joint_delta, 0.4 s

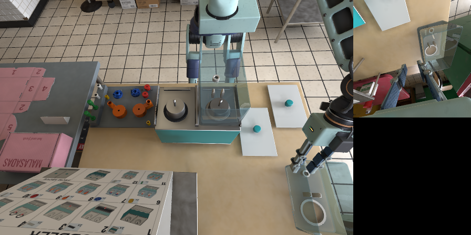R joints -14 49 9 68 -24 41 35, 738 196 233, 43 -2 -90, 3 100 0, 36. Torso joints 349. Base. Camera 827 -144 780, -41 -8 -91, -4 100 -7

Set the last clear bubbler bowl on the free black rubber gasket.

R451636479331488512523500 B500500500
